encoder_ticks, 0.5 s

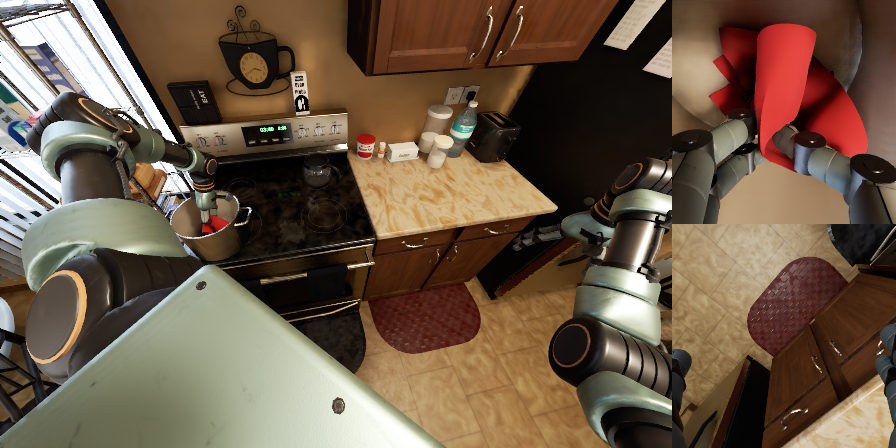R joints 58 0 57 0 -115 -90, 653 -239 1164, 0 0 -100, 0 100 0, 126, tips 0 -75 146, 12 74 147, -12 74 147. L joints -58 107 67 117 -55 21, 284 711 1027, -27 11 -96, -71 -69 12, 0, tips 0 1 140, 12 -8 145, -12 -8 145. Torso joints 887. Head 34 50. Camera 110 38 1645, 53 36 -77, 56 -83 0
2706,2044,2698,2043,739,1024,126,0,-75,146,12,74,147,-12,74,147,1387,3265,2808,3375,1418,2288,0,0,1,140,12,-8,145,-12,-8,145,887,2439,2622

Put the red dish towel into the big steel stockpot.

2706,2044,2699,2043,739,1024,126,0,-75,146,12,74,147,-12,74,147,1412,3251,2815,3348,1403,2298,44,0,38,146,12,-39,147,-12,-39,147,887,2439,2622
